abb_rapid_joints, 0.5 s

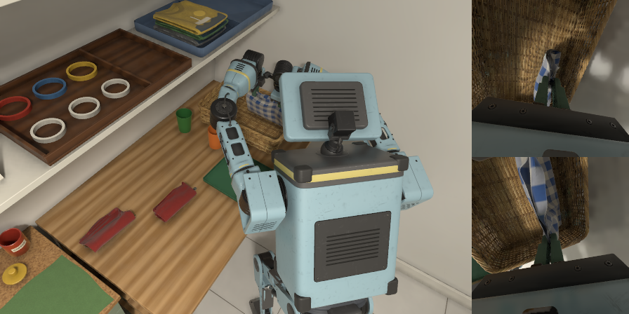R joints 141 -1 -92 63 89 -101 15, 603 0 972, 21 -21 -95, 69 -66 30, 4. L joints 137 14 -89 52 99 -84 86, 701 96 973, 22 -21 -95, 70 -65 30, 10. Torso joints 300. Base. Camera -467 486 1867, 65 -18 -74, -20 -98 7
T_ROB_R: MoveAbsJ [140.9,-0.7,-91.7,62.9,89.3,-101.2,15.3], vmax, fine, tool0;
T_ROB_R: g_MoveTo 4.1;
T_ROB_L: MoveAbsJ [136.9,14.2,-88.9,52.3,98.8,-83.8,85.8], vmax, fine, tool0;
T_ROB_L: g_MoveTo 10.2;
Set_torso [299.8];
Set_base [0.0,0.0,0.0];

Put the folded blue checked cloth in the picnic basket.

T_ROB_R: MoveAbsJ [139.3,-0.6,-90.4,63.7,90.6,-100.7,16.7], vmax, fine, tool0;
T_ROB_R: g_MoveTo 0.0;
T_ROB_L: MoveAbsJ [136.3,15.5,-89.5,54.5,98.7,-85.6,86.6], vmax, fine, tool0;
T_ROB_L: g_MoveTo 5.8;
Set_base [-0.2,0.2,0.0];
